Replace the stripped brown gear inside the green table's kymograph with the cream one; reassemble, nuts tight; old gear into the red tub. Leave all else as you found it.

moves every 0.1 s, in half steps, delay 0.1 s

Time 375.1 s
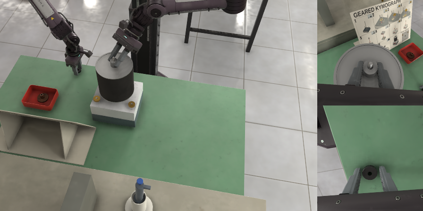C553 R409818538500600500473500404038e363696566 L464740477446566447430501572027e577680508

hold
hold
hold
hold
hold
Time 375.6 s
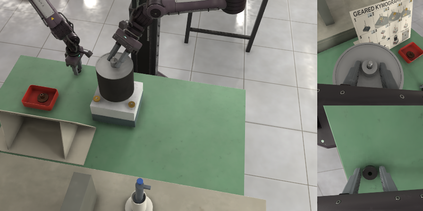C553 R409818538500600500473500404038e363696566 L464741477447566447430501572051e577680508

hold
L503496503
hold
hold
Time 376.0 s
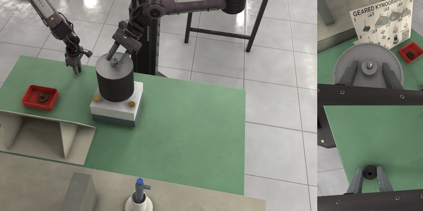C553 R409818538500600500473500404027e363696566 L464740477447566447430501572050e577680508

hold
hold
R502476501 L514484515
R504450498 L530466529
R515428492500494500500 L544454538e537476524
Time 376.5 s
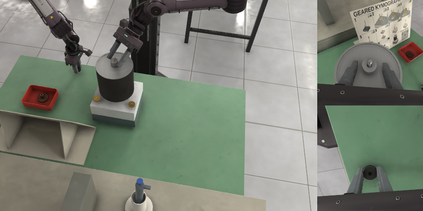C553 R409814538500600500473500404027e362695567 L466738479447566448430501572050e578680508

R529416482500488500500 L554452536e546474535
R541414472502484501500e505476476 L567462508e562486554
R547416464502480501500 L584480480e577500573
R550416461502478501500 L594492471e581508586
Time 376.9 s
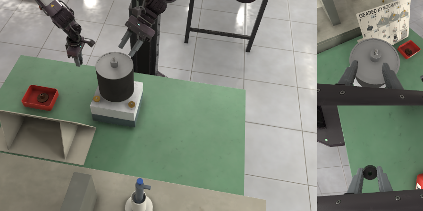C553 R417794531501600500485500401027e362688565 L482729481447566447430501572050e594675521

R551416462502478501500 L599496475
R550416464500478500500 L600498486
R549418465500480500500 L600500497
R549418465500480500500e539436446 L601498500
